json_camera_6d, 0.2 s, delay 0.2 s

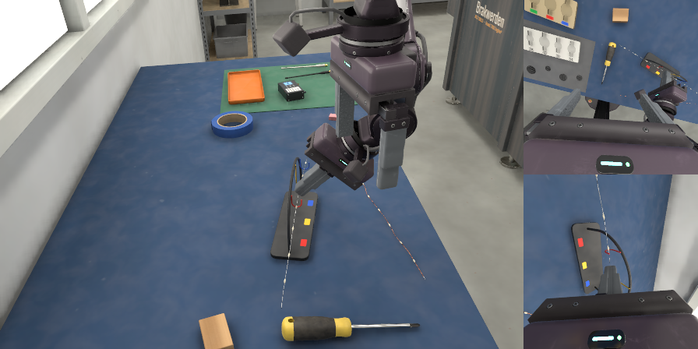R 73 23 810, -58 54 61, -79 -54 -28, 0. L 119 -29 529, 7 83 55, -22 -53 82, 110. Camera 1428, -7 -83 -55
{"right": {"position": [0.073, 0.023, 0.810], "rotation": [-0.180, 0.642, -0.745, -0.793, -0.543, -0.276], "gripper": 0.000}, "left": {"position": [0.119, -0.029, 0.529], "rotation": [-0.972, 0.180, -0.149, -0.223, -0.526, 0.821], "gripper": 0.110}}

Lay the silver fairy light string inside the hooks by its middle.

{"right": {"position": [0.074, 0.023, 0.810], "rotation": [-0.180, 0.642, -0.745, -0.792, -0.544, -0.277], "gripper": 0.015}, "left": {"position": [0.119, -0.029, 0.529], "rotation": [-0.972, 0.179, -0.150, -0.223, -0.527, 0.820], "gripper": 0.110}}
